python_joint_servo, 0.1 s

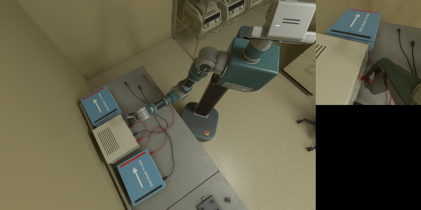R joints 4 14 35 100 -13 -92 110, 400 -529 49, 55 -10 -83, -64 -68 -35, 1, tips 11 35 123, 16 57 125, 7 45 62, -10 43 56, -22 42 51. Torso joints 769. Base. Camera 584 -217 1077, -35 -16 -92, -32 95 -5
arm.servo_j([0.066, 0.245, 0.609, 1.746, -0.222, -1.597, 1.915])
arm.gripper.move(0.001)
arm.move_thumb(0.011, 0.035, 0.123)
arm.move_index(0.016, 0.057, 0.125)
arm.move_middle(0.007, 0.045, 0.062)
arm.move_ring(-0.010, 0.043, 0.056)
arm.move_little(-0.022, 0.042, 0.051)
torso.move(0.769)
base.move(0.000, 0.000, 0.000)

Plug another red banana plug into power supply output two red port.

arm.servo_j([0.063, 0.241, 0.608, 1.753, -0.225, -1.590, 1.917])
arm.gripper.move(0.000)
arm.move_thumb(0.018, 0.059, 0.113)
arm.move_index(0.021, 0.032, 0.114)
arm.move_ring(-0.011, 0.043, 0.056)
arm.move_little(-0.022, 0.042, 0.050)
